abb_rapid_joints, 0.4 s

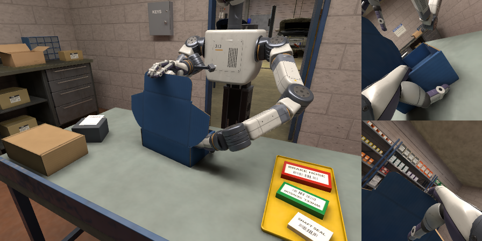R joints 47 14 -53 116 -26 -86 55, 608 -35 268, 75 -6 -66, 65 -6 75, 96, tips 15 -12 123, 21 107 124, 4 106 126, -12 107 122, -28 103 103. L joints 58 27 -64 55 121 -72 -88, 589 88 9, -6 -37 -93, 11 92 -37, 6, tips 76 -15 107, 19 -35 106, 5 -37 105, -10 -36 101, -21 -39 97. Torso joints 661. Base. Camera 1185 427 450, -76 -52 -40, -56 83 -1
T_ROB_R: MoveAbsJ [47.0,13.6,-52.9,115.9,-25.8,-85.9,54.6], vmax, fine, tool0;
T_ROB_R: g_MoveTo 96.0;
T_ROB_R: Set_thumb [15.4,-12.1,123.1];
T_ROB_R: Set_index [20.9,106.8,123.8];
T_ROB_R: Set_middle [4.0,106.3,125.5];
T_ROB_R: Set_ring [-12.3,107.0,121.8];
T_ROB_R: Set_little [-27.7,103.3,102.8];
T_ROB_L: MoveAbsJ [57.8,27.4,-64.2,55.5,121.3,-72.4,-87.7], vmax, fine, tool0;
T_ROB_L: g_MoveTo 5.9;
T_ROB_L: Set_thumb [75.5,-15.5,107.0];
T_ROB_L: Set_index [19.2,-35.5,106.3];
T_ROB_L: Set_middle [5.3,-37.2,105.0];
T_ROB_L: Set_ring [-10.0,-36.0,100.8];
T_ROB_L: Set_little [-21.2,-39.2,97.2];
Set_torso [660.8];
Set_base [0.0,0.0,0.0];

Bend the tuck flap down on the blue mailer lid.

T_ROB_R: MoveAbsJ [40.1,18.6,-63.2,117.2,-49.3,-78.9,67.9], vmax, fine, tool0;
T_ROB_R: Set_thumb [15.6,-12.0,123.1];
T_ROB_R: Set_index [21.1,105.2,124.7];
T_ROB_R: Set_middle [4.1,105.8,125.2];
T_ROB_R: Set_ring [-12.1,106.2,121.8];
T_ROB_R: Set_little [-28.0,104.6,102.4];
T_ROB_L: MoveAbsJ [55.8,25.6,-63.5,50.7,122.0,-73.0,-93.5], vmax, fine, tool0;
T_ROB_L: g_MoveTo 18.9;
T_ROB_L: Set_thumb [60.0,-0.5,115.0];
T_ROB_L: Set_index [18.5,-31.6,102.6];
T_ROB_L: Set_middle [5.3,-36.9,104.7];
T_ROB_L: Set_ring [-9.6,-32.5,96.8];
T_ROB_L: Set_little [-19.9,-39.7,97.3];
Set_torso [658.3];
Set_base [0.0,0.1,0.0];
